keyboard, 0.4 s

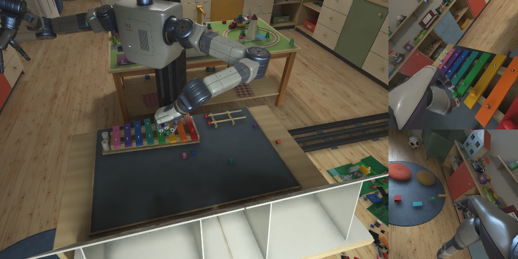R -736 468 935, 0 100 0, -48 0 -88, 96, tips 15 -12 123, 21 106 124, 4 106 125, -13 107 122, -28 104 102. L -100 611 681, -5 100 1, 98 5 -18, 3, tips 15 -33 124, 16 -58 125, 7 -45 63, -10 -43 56, -22 -42 51. Base. Camera 720, 0 66 75, 100 0 0

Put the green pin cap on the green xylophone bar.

L> a23 f14 w18 e4 x3
